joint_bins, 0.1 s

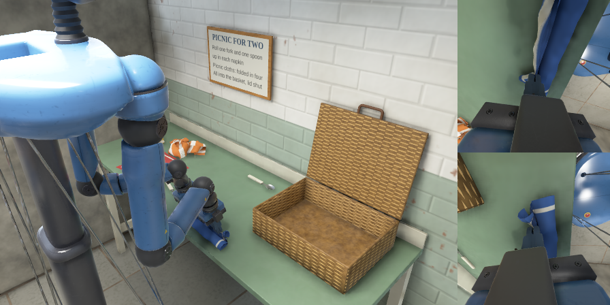R joints -27 -12 110 -6 -86 117, 385 -89 868, 24 0 -97, -97 1 -24, 2. L joints -29 -11 109 -7 -87 -62, 387 75 871, 24 0 -97, -97 0 -24, 1. Torso joints 775. Base. Camera -274 -946 1772, 57 67 -47, 75 -66 -3

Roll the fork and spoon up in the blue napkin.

125 123 131 125 135 132 9 126 123 131 126 134 131 9 128 128 128 128
